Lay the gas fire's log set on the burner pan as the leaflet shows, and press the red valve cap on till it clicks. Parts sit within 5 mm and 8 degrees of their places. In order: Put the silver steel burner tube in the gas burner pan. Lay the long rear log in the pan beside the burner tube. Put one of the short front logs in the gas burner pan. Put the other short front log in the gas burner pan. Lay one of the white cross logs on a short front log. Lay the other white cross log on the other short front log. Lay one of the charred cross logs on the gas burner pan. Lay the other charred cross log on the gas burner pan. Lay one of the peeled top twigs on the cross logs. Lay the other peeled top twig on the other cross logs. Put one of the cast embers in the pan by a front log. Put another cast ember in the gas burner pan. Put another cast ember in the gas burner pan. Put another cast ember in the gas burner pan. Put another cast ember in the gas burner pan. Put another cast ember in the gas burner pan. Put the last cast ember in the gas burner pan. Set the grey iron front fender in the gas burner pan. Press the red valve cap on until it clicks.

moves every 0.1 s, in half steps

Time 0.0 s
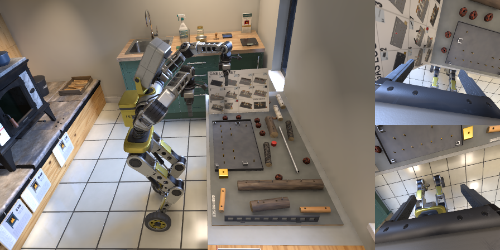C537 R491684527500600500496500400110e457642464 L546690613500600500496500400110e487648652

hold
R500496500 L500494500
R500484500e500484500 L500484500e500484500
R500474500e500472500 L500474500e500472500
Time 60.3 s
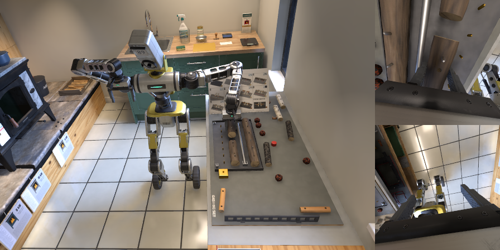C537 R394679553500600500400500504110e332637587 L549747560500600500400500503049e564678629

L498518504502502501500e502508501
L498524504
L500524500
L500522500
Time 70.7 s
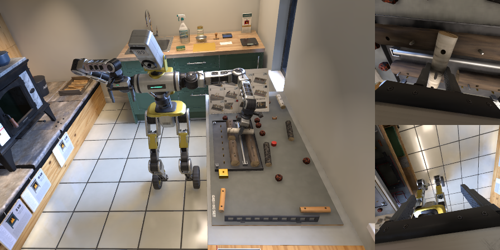C537 R394680553500600500400500504110e332637587 L561744548481597514481510402033e566682611

hold
hold
L500500500
hold
hold
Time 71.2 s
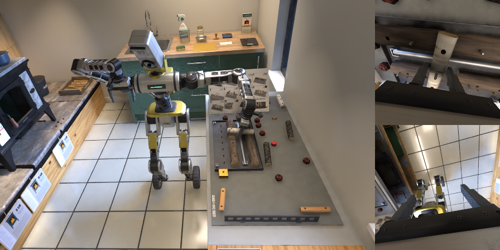C537 R394680553500600500400500504110e332637587 L561744548482597515481511402045e566682611

L503486499
L506470496
L516448499500502500500
L528432507500508500500
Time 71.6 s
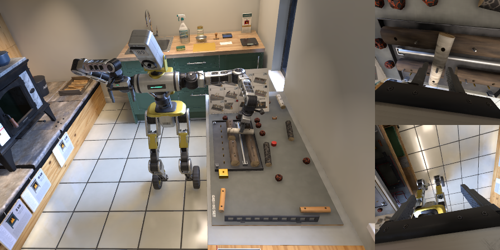C537 R394680553500600500400500504110e332637587 L562738547482597514481511402045e566682611

L546436533500516496500
L560452560501526494500
L571476580501532494500e498486556
L574492591503536495500e493488565
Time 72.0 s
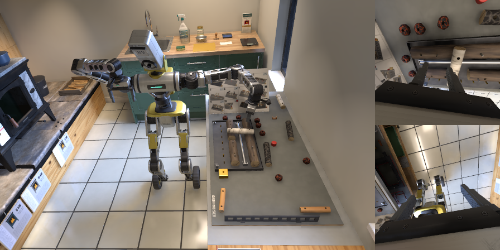C537 R394680553500600500400500504110e332637587 L576728561489598517462512408045e566679619

L576500596503538493500
L577500599503538493500
L575500598505538494500
L574500595507538494500
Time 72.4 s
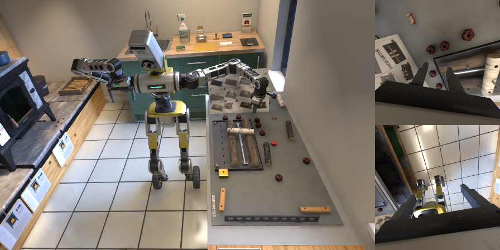C537 R394679553500600500400500504110e332637587 L590728579498598521442516420045e563675633

L570510586507536494500
L562522576507530494500e488498534
L541540553506522496500e492502523
L524548529503512499500e498506510
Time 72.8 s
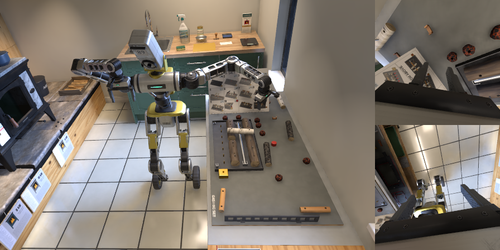C537 R394680553500600500400500504110e332637587 L603734596506596526426522437045e560674641

L509540513501506498500e497502505
L503526504
L500514500
hold
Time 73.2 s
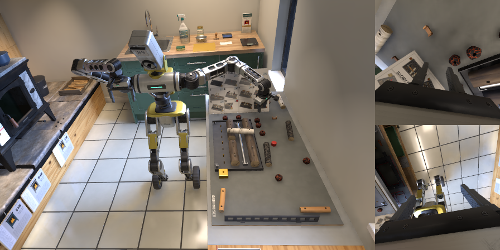C537 R394679553500600500400500504110e332637587 L604739597507596526425522438045e560674641

L500500500
hold
B502500500
B510500500
B525500500
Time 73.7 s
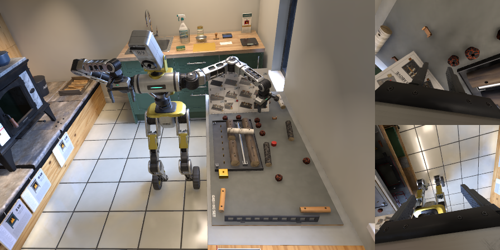C537 R394679551500600500400500504110e332637585 L604739595507596525425522438045e560674640

B538500500
B542500500
B535500500
B520500500
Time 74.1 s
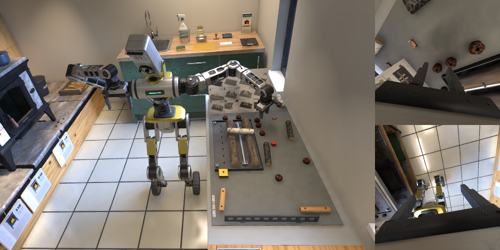C537 R394680534500600500400500504110e331637570 L603739578507596526425522438045e559674624

hold
hold
hold
hold
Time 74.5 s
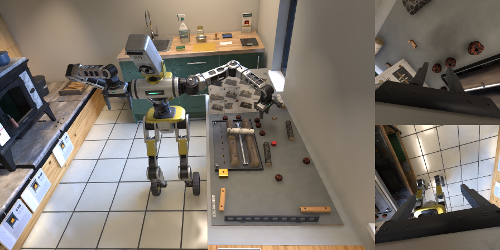C537 R394679535500600500400500504110e331637568 L603739578507596526425522438045e559674623

hold
hold
L510498511500504500500
L521496526503510499500
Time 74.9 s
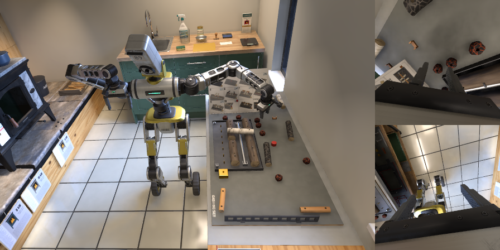C537 R394680535500600500400500504110e331637568 L605738580508596526424522439045e559674623

L542498551505520498500
L562500574508530497500
L579498590511536496500
L583498599513538495500
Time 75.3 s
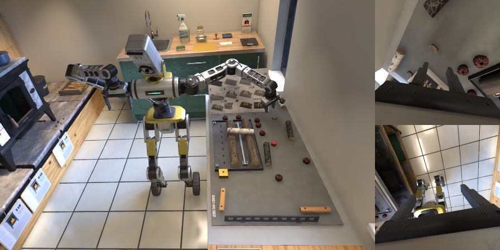C537 R394679535500600500400500504110e331637568 L618738596516594529413527459045e557673626

L584498602515540496500
L584498602515540496500
L584498598517538497500
L579498590516536499500
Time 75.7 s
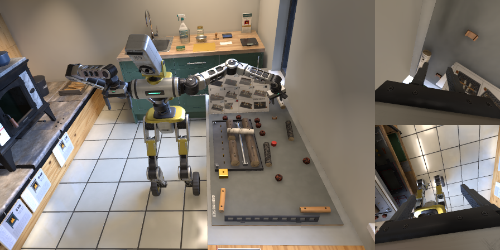C537 R394679535500600500400500504110e331637568 L636738617526590534406532489045e557673627

L564504575514530498500
L550508559510522498500
L529516532507514499500
L515520511
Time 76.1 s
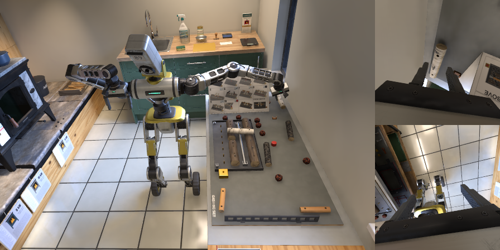C537 R394679535500600500400500504110e331637568 L645740628531588536405532504045e558677625

L504514500
hold
hold
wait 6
L499502502
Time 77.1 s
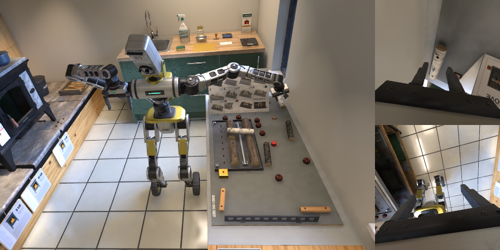C537 R394679535500600500400500504110e331637568 L645741628532588536405532504045e559678624

hold
hold
hold
L498492495495494497500
L494478488490486493500
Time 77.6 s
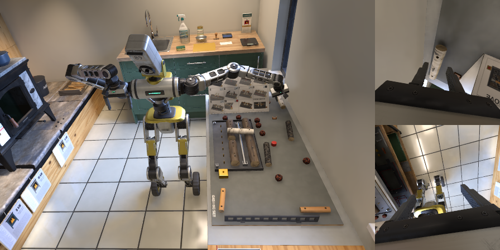C537 R394680535500600500400500504110e331637568 L645741628532588535406533502045e559678625

L485458480483474490500
L479440470477464487500
L476428462469454485500
L476422458467450486500
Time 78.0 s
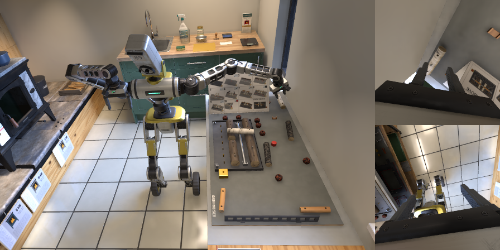C537 R394680535500600500400500504110e331637568 L641729622532590529412540473045e555672629

L474420457467448486500
L474418457466446488500
L474418457465446490500
L474418457465446490500
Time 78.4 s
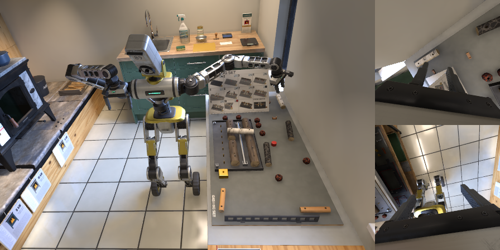C537 R394680535500600500400500504110e331637568 L635712613531593518435535433045e552666632

L475420455466446493500
L474420457466446493500
L476422458467448495500
L477426460468450498500
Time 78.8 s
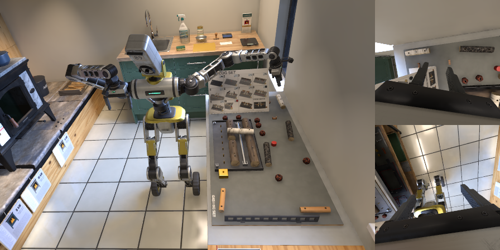C537 R394680535500600500400500504110e331637568 L630694603532595507468517407045e551661632

L481438466473458501500
L484452473480466500500
L489468481487478500500
L494480488491486500500
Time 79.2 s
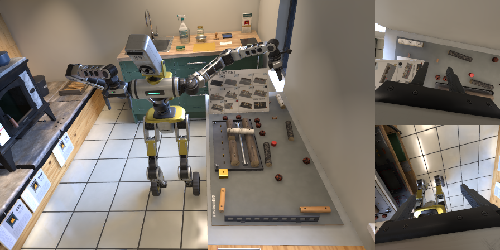C537 R394680535500600500400500504110e331637568 L626683597531595500493502400045e550657630

hold
L501498498
L500500500
hold
B499500500
B494500500
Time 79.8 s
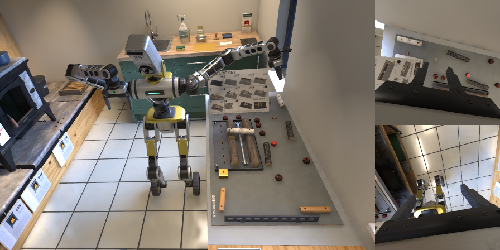C537 R394680535500600500400500504110e331637568 L626682597531595499496500400045e550657630

B485500500
B474500500
B464500499
B455500499
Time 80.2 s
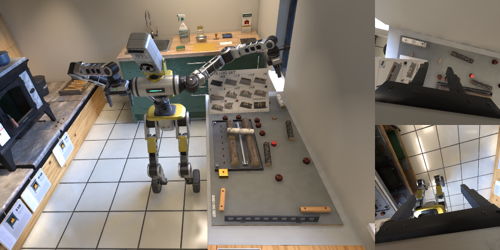C537 R394680542500600500400500504110e331637578 L626682604531595499496501400045e551657639

B447500499
B440500499
B435500499
B432500499
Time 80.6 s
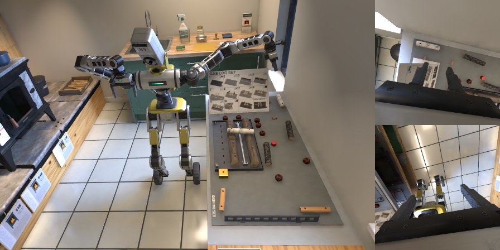C537 R395680566500600500400500504110e332637603 L627682627531595499496501400045e552657664

B431500499
B432500499
B435500499
B438500499
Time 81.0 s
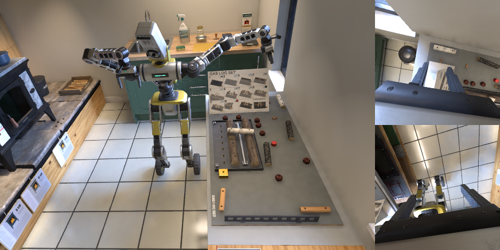C537 R396679599500600500400500504110e333637633 L629682659531595499495500400045e553657692

B444500499
B451500499
B459500499
B468500499
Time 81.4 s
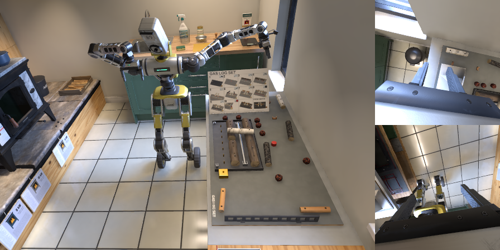C537 R396679619500600500400500505110e334637655 L629682678531595499495500400045e554657714

B479500500
B490500500
hold
hold
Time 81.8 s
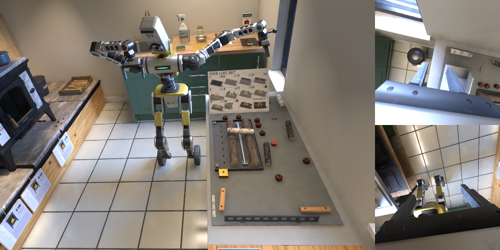C537 R397679626500600500400500505110e334637661 L630682686531595499495500400045e554657719

hold
hold
L502506496496494500500
L505512489491486500500
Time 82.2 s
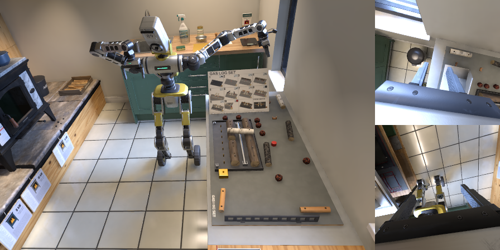C537 R397679626500600500400500505110e334637660 L630682685531595498497499400045e554657719

L512522479484472501500
L518530471476460504500
L522536464471452506500
L521540461468448507500
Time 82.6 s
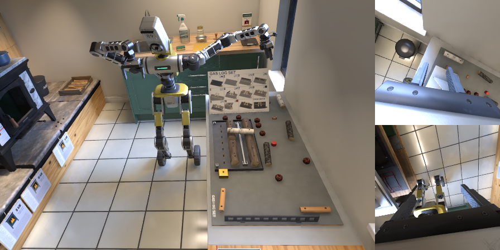C537 R397679626500600500400500505110e334637660 L633688680530595491523484404045e557661717

L522540459468446507500
L522540459467446509500
L522540459466446511500
L521540461465446512500
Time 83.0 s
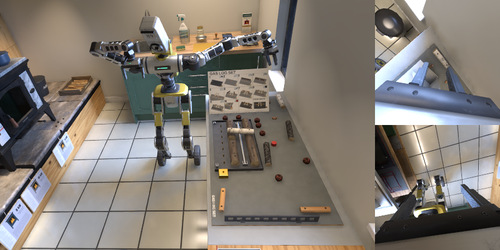C537 R397680626500600500400500505110e334637660 L638697671530593480559466427045e561667714

L522538459467446513500
L522540459468446516500
L522544459467448518500
L521548461467450518500
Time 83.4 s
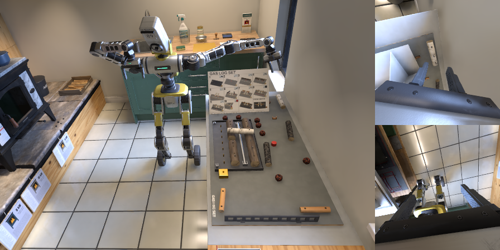C537 R397680626500600500400500505110e334637660 L642705663529591471583461461045e564673710

L519566465472454518500
L516584472477462516500
L510600485487478509500
L503606495
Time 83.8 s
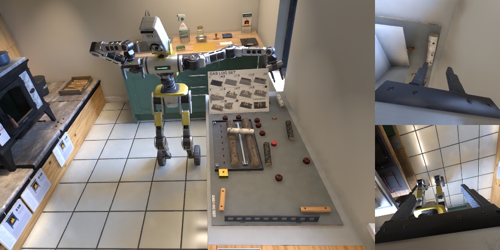C537 R397679626500600500400500505110e334637660 L646723656529588462595468496045e565680708

L498594499
L499574502500500500500
L500550500
L500530500
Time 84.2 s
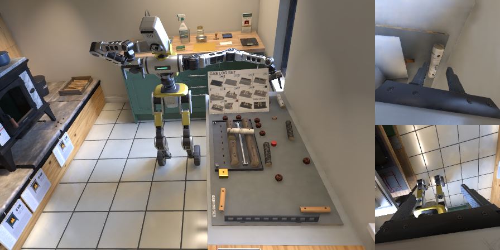C537 R397679626500600500400500505110e334637660 L646740656529588462595468497045e565685708

L500514500
hold
hold
hold
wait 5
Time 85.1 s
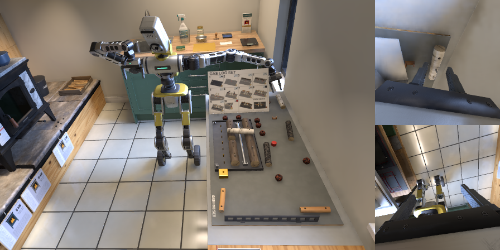C537 R397680626500600500400500505110e334637660 L646741656529588462595468497045e565686708

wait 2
L503508493
L507518486
L512534479
L517546479
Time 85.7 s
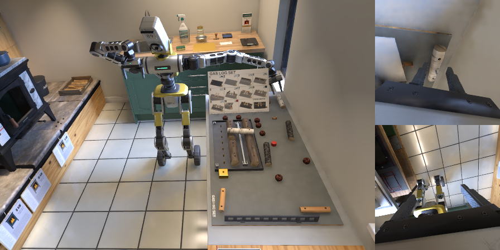C537 R397679626500600500400500505110e334637660 L647745654529588462595468497045e566687704

L516546481
L512538484
L508528488
L508516493
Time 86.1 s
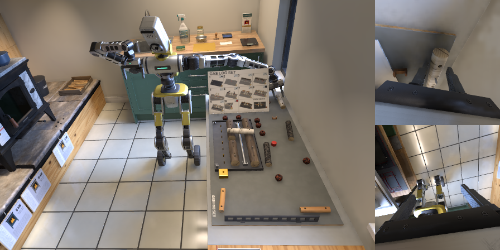C537 R397679626500600500400500505110e334637660 L650753650529588462595468497045e568691696

L504508497
hold
hold
hold
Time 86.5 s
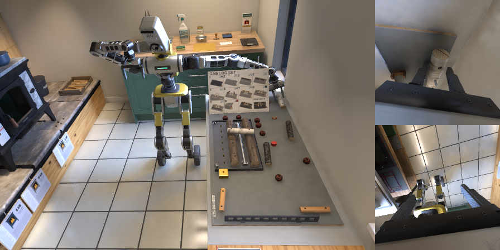C537 R397679626500600500400500505110e334637660 L650755650529588462595468497045e568691694

hold
L500500500500500500460
L500500500500500500460
L500500500500500500463
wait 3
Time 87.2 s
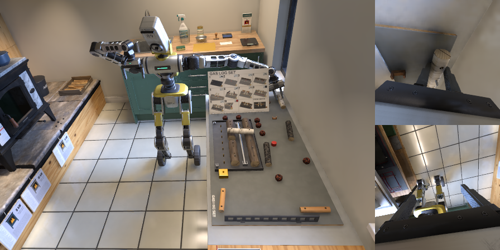C537 R397679626500600500400500505110e334637660 L650755650529588462595468497033e568691694

L500488500
L500472500
L500444500
L500420500
